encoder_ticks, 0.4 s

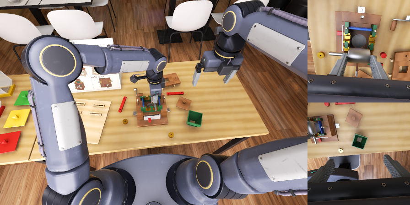R joints 7 0 15 102 -20 81 12, 365 -256 332, 0 0 -100, 0 -100 0, 110. L joints -25 49 17 87 -33 62 -32, 443 -56 158, 0 1 -100, 100 1 0, 49. Torso joints 494. Base. Camera 42 -9 734, 53 -6 -84, -11 -99 0
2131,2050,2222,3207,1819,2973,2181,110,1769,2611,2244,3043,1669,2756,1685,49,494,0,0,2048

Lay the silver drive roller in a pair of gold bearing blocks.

2131,2050,2222,3208,1819,2973,2181,110,1774,2629,2237,3056,1661,2723,1692,39,494,0,0,2048
